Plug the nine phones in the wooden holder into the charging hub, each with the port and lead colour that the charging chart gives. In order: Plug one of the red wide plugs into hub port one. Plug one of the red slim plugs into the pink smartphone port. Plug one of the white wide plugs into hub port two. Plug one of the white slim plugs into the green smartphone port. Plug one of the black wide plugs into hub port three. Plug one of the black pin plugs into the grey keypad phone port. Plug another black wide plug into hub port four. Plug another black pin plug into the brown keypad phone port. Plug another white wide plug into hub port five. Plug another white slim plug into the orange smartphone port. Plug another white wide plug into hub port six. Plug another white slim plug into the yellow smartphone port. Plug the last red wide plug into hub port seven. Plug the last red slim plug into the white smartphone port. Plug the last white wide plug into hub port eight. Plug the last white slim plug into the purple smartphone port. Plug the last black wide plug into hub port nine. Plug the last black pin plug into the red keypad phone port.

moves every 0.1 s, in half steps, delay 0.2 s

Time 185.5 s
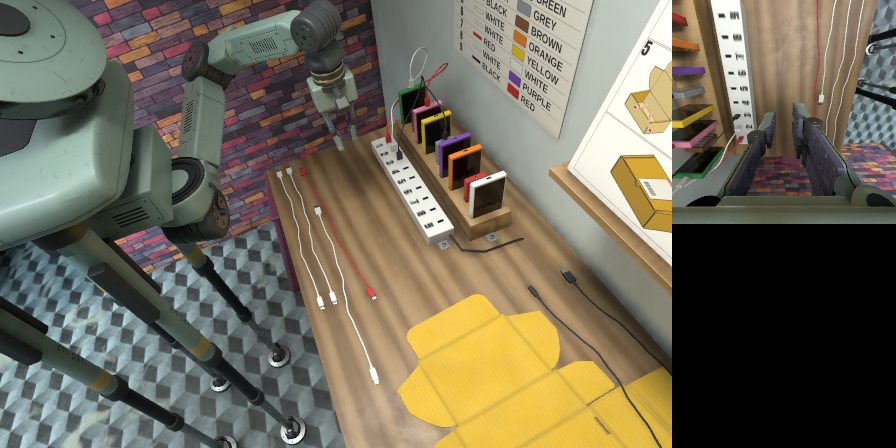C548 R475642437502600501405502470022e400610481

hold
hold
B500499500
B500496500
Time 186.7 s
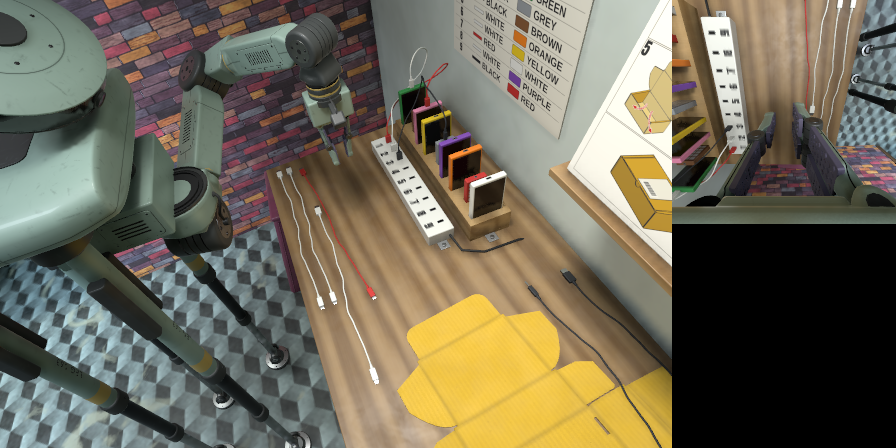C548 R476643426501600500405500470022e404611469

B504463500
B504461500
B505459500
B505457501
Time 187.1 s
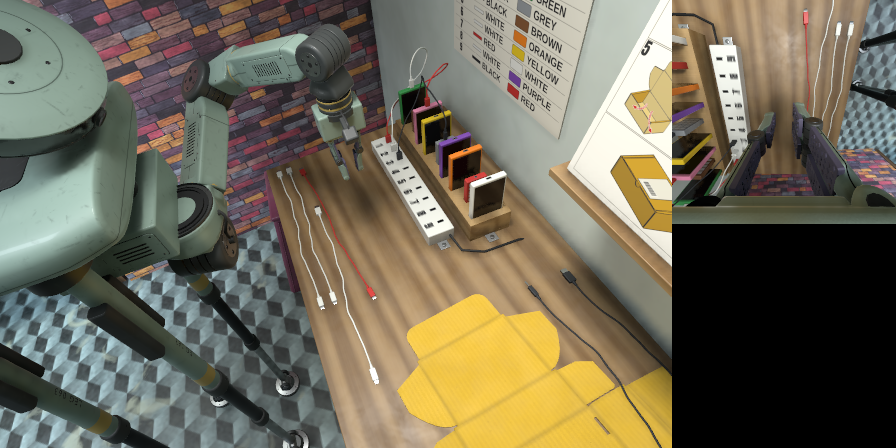C548 R482643413500600500405500470022e410611455

B505456501
B505455500
B505455500
R500500500 B505454500
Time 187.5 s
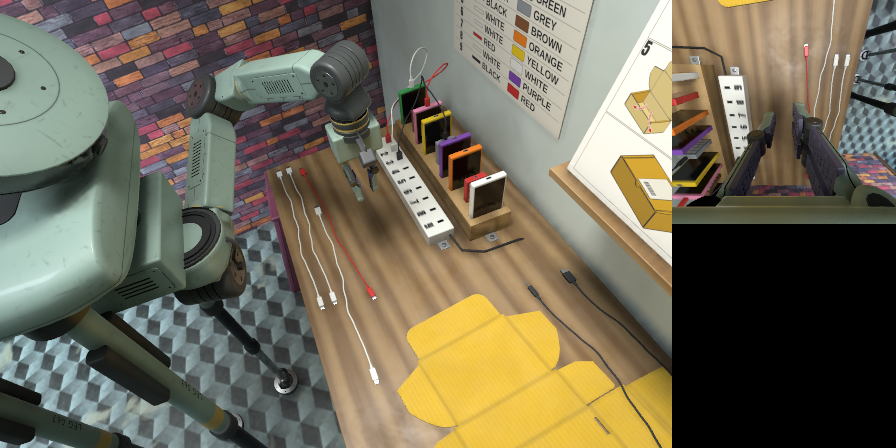C548 R489643396500600500405500469022e417611438

B505455501
B505455501
B505457500
R500500500 B505458500
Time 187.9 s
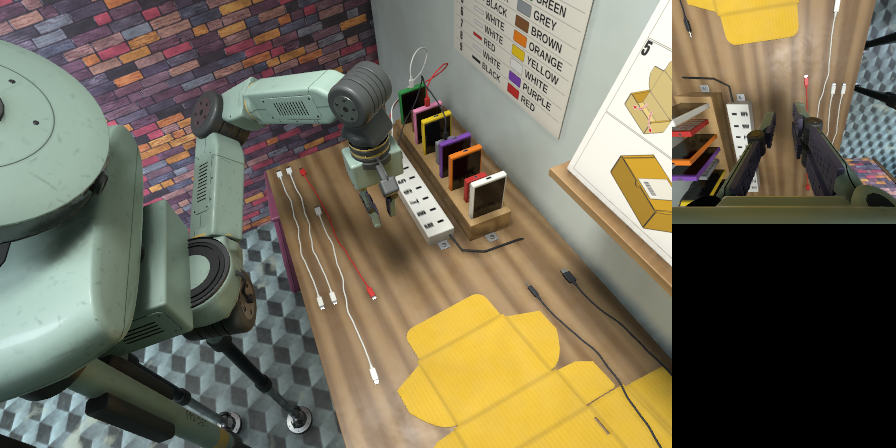C548 R496643378500600500405500469022e424611420

B505459500
B504462500
B504463500
B504467501
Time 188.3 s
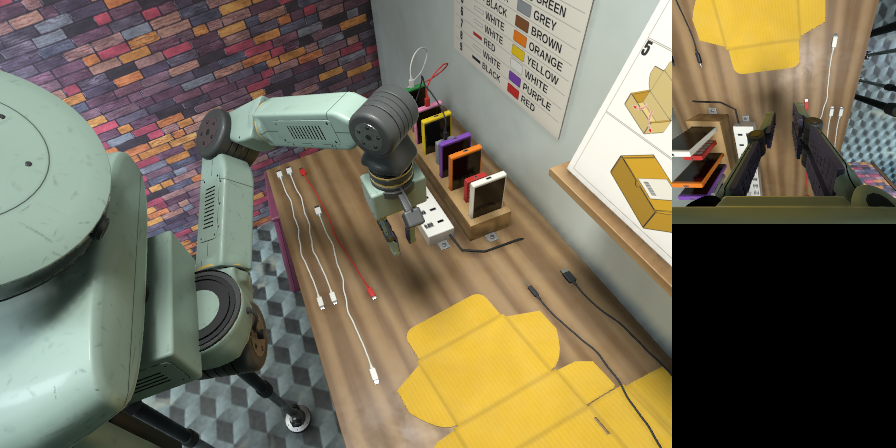C548 R503643362500600500405500469022e431611404

B504470501
B503474500
B502477500
B502481500
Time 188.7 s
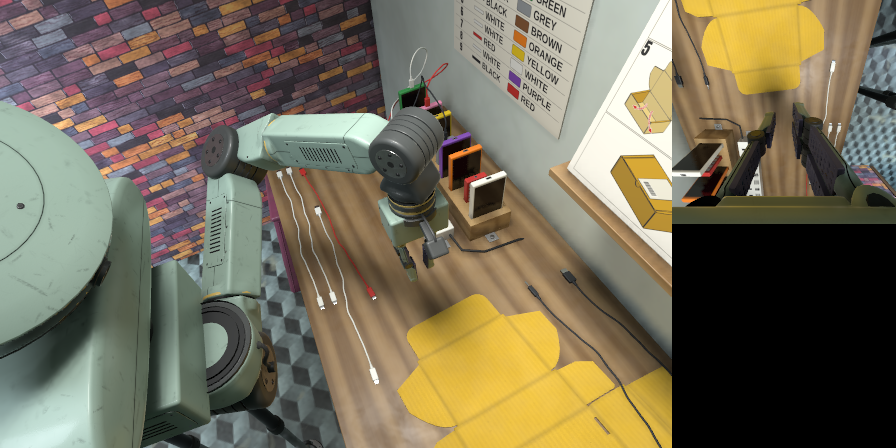C548 R509643349500600500405500469022e436611392

B502485500
B501489500
B501493500
hold
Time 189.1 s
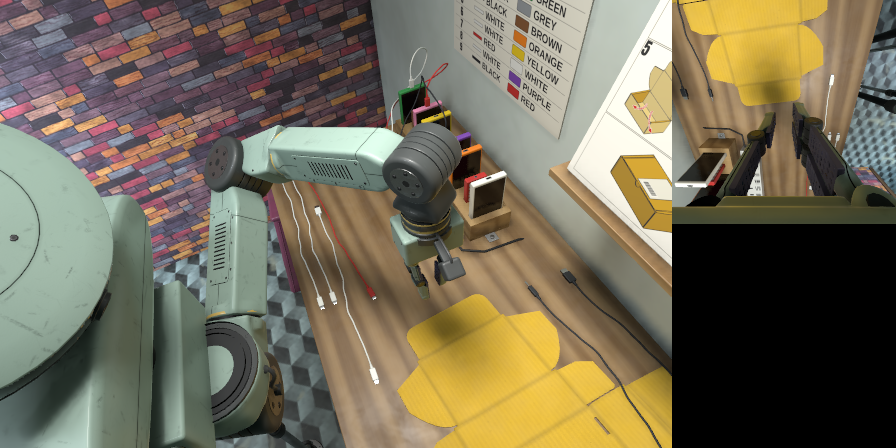C548 R512643342500600500405500469022e438611386

hold
hold
hold
hold
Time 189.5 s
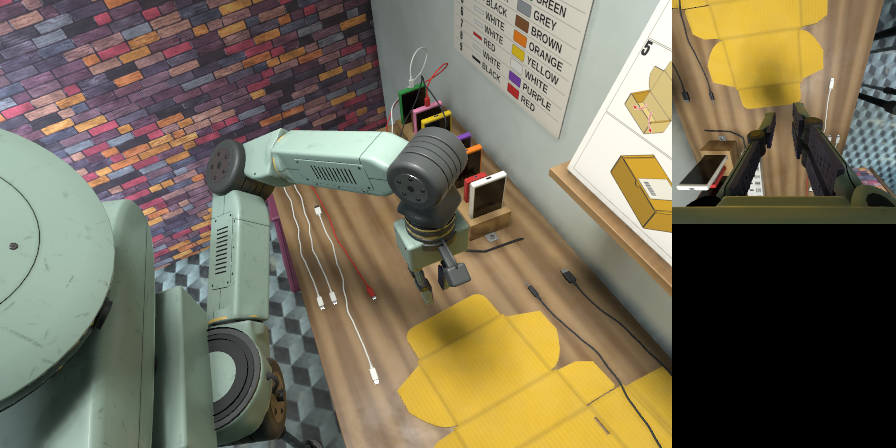C548 R512643342500600500405500469022e439611386

hold
R503502497500500500505
R516506479
R532512454
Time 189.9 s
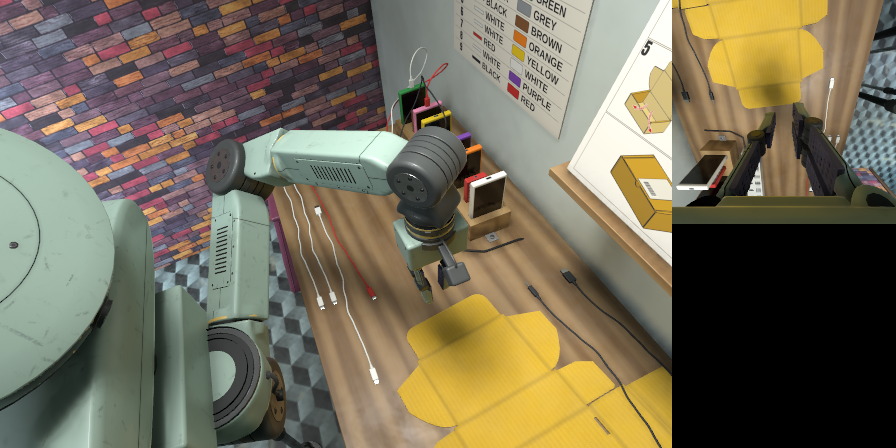C548 R512643341501600500405500469023e439611386

R553522426
R566528407
R575530397e616484470
R578532391e632506467
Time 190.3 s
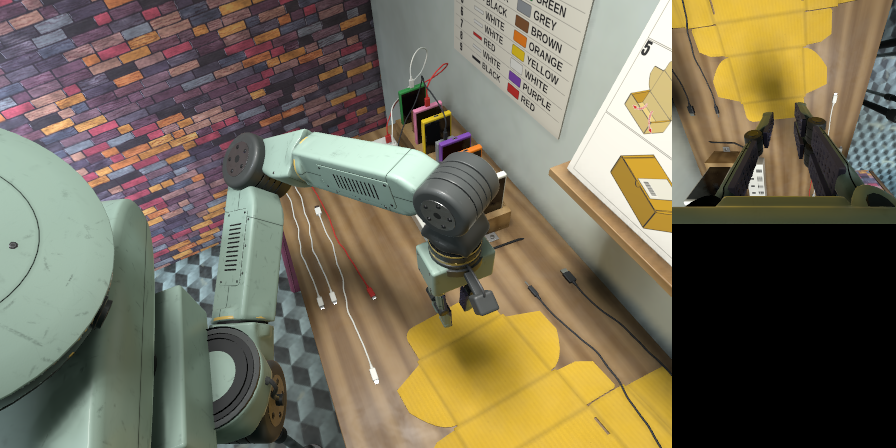C548 R522647328500600500405500469027e453607382

R577532393e628510457
R577534390e624508445
R577532390e623524438
R577532390499502498500e618526429
